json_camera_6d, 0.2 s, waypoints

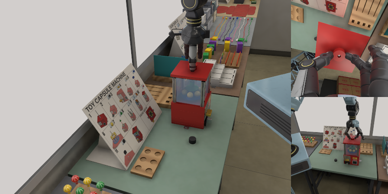R 209 -146 1167, 7 84 53, 18 -54 82, 31, tips 0 -29 175, 30 95 176, 0 25 177, -30 96 176. Camera 785, -7 -85 -52
{"arm": {"position": [0.209, -0.146, 1.167], "rotation": [-0.981, -0.038, 0.189, 0.180, -0.537, 0.824], "gripper": 0.031, "thumb": [0.000, -0.029, 0.175], "index": [0.030, 0.095, 0.176], "middle": [0.000, 0.025, 0.177], "ring": [-0.030, 0.096, 0.176]}}

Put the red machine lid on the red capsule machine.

{"arm": {"position": [0.209, -0.143, 1.170], "rotation": [-0.981, -0.038, 0.189, 0.180, -0.537, 0.824], "gripper": 0.016, "thumb": [0.000, -0.005, 0.166], "index": [0.030, 0.095, 0.176], "middle": [0.000, -0.012, 0.159], "ring": [-0.030, 0.096, 0.176]}}
